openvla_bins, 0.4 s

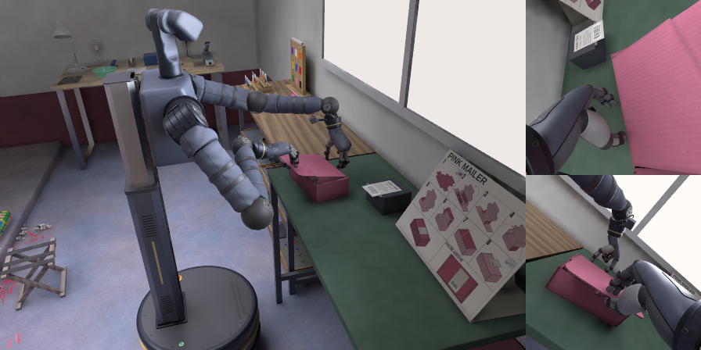R 103 -43 1528, 52 64 57, 76 -65 3, 9, tips 15 33 125, 21 56 125, 4 58 126, -13 54 123, -28 53 109. L 283 -55 1641, -15 77 62, -61 -57 55, 55, tips 15 -15 124, 23 -85 125, 6 -85 125, -10 -40 66, -22 -39 60. Base. Camera 1601, -6 -88 -47

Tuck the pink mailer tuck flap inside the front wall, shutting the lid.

133 128 131 135 135 116 0 128 128 128 127 128 128 128 129 129 128 128 128 128 128 128 128 128 128 128 128 128 160 129 135 128 128 128 128 128 128 128 128 128 128 128 128 128 128 128 128
